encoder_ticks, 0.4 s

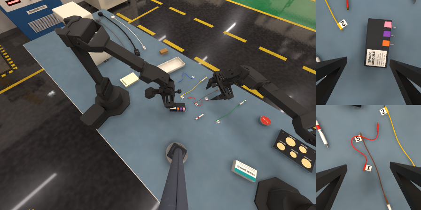R joints 51 38 63 15 70 90, 371 -4 78, -9 28 -96, 69 71 15, 66. L joints 66 0 125 -8 41 -165, 221 155 59, 18 -19 -97, -82 -56 -4, 66. Camera -106 35 649, 40 26 -88, 54 -84 0
2630,2476,2768,2219,2845,3070,66,2796,2044,3476,1962,2512,169,66

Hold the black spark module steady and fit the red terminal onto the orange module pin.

2674,2640,2530,2218,2901,3170,66,2809,2064,3477,1954,2495,175,66
